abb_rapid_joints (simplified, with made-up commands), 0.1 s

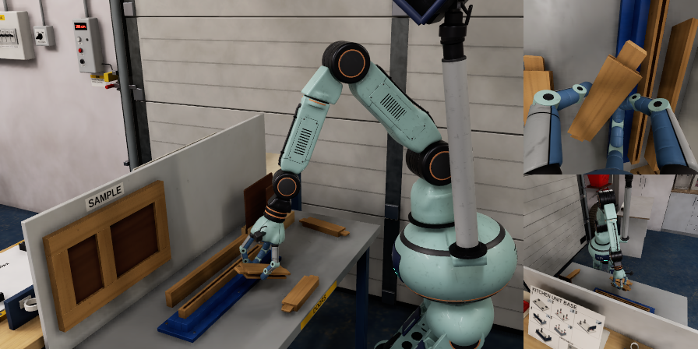R joints -21 28 122 10 0 52, 442 197 81, 33 18 -93, 73 -67 13, 32, tips 0 -37 146, 6 17 139, -5 17 138. Torso joints 273. Base. Camera 135 1544 839, 19 -92 -33, -98 -19 -4
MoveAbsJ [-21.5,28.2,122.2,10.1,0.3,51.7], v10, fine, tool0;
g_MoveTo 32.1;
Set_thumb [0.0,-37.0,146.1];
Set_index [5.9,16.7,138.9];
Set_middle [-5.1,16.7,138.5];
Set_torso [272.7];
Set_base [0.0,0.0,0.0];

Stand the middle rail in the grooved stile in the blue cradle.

MoveAbsJ [-22.4,26.5,125.8,13.0,-8.1,55.9], v150, fine, tool0;
g_MoveTo 17.2;
Set_thumb [0.0,1.2,128.4];
Set_index [-9.3,-5.5,123.6];
Set_middle [9.3,-5.5,123.8];
Set_base [-0.2,0.1,0.0];
